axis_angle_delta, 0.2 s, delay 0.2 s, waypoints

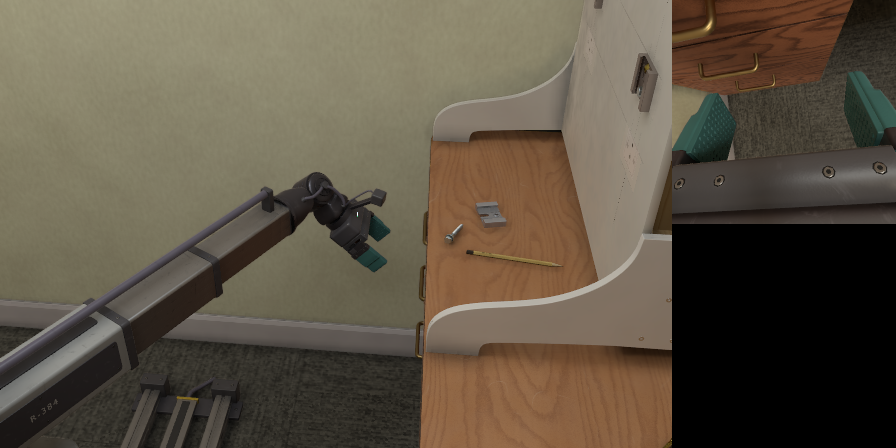R 697 -520 87, 0 -73 -69, -100 1 0, 94. Camera -577 -587 1051, 81 10 -58, 11 -99 -1

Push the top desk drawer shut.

done
